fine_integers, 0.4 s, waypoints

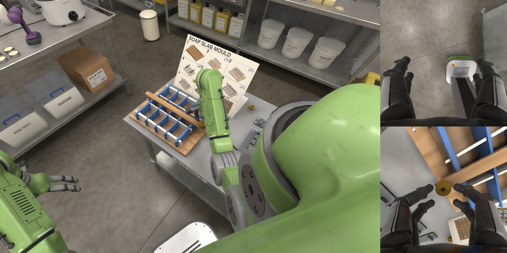R 473 -368 89, 0 0 -100, 99 -13 0, 39, tips 19 -27 146, 18 28 146, -18 28 146, -18 -27 147. L 477 268 128, 0 0 -100, 0 -100 0, 126, tips 18 74 147, 18 -74 147, -18 -74 147, -18 74 147. Base. Head -33 55. Camera 94 -40 773, 48 -31 -82, -55 -84 0
47316,-36823,8912,-23592,-20722,4,3874,1864,-2705,14606,1842,2770,14650,-1842,2762,14638,-1842,-2747,14662,47732,26788,12790,-31409,-1,33,12610,1843,7400,14657,1842,-7408,14653,-1842,-7409,14653,-1842,7407,14654,0,0,0,-5789,9638

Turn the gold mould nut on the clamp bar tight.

47553,-36824,8930,-22277,-22117,13,3835,1868,-2687,14603,1842,2740,14645,-1842,2724,14556,-1842,-2713,14655,47681,26791,12816,-31412,-2,17,12610,1843,7402,14657,1842,-7410,14652,-1842,-7409,14653,-1842,7410,14652,-8,-10,-10,-5786,9639
